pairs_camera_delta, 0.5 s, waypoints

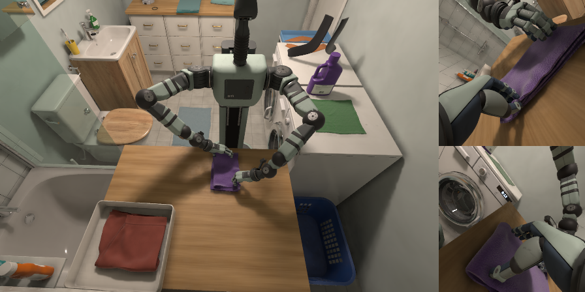R 19 50 1151, 24 57 78, 97 -11 -22, 81, tips 13 -7 103, 18 88 104, 3 90 105, -10 90 102. L 96 183 1071, -21 56 80, 98 17 14, 4, tips 13 -31 104, 17 -48 105, 3 -48 105, -10 -44 103. Base. Camera 1821, 0 -58 -81

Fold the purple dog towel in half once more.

R: position x=+0 y=+0 z=+0 thumb thumb_x=+0 thumb_y=+1 thumb_z=+0 index index_x=+0 index_y=+1 index_z=-1 middle middle_x=+1 middle_y=+0 middle_z=+0 ring ring_x=+0 ring_y=+0 ring_z=+0 | L: position x=-1 y=+0 z=-1 rotation rx=-0.5 ry=+5.3 rz=-3.8 grip=+1 thumb thumb_x=+0 thumb_y=+0 thumb_z=+0 index index_x=+0 index_y=+0 index_z=+0 middle middle_x=+0 middle_y=-1 middle_z=+0 ring ring_x=+0 ring_y=+1 ring_z=+0 | base forward=+0 left=+0 turn_left=+0.0
